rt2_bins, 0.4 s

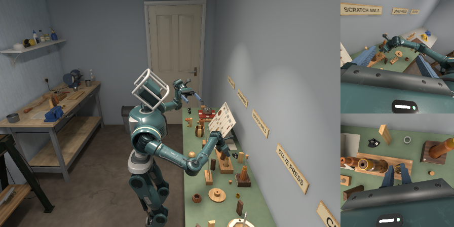R 590 -35 144, 48 18 -86, 36 -93 0, 19. L 348 154 481, 53 -77 -35, -79 -60 12, 110. Base. Camera 254 -1254 1076, -5 89 -45, 100 4 -2

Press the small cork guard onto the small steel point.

0 109 120 160 128 128 125 158 126 183 102 137 140 153 117 128 128 128
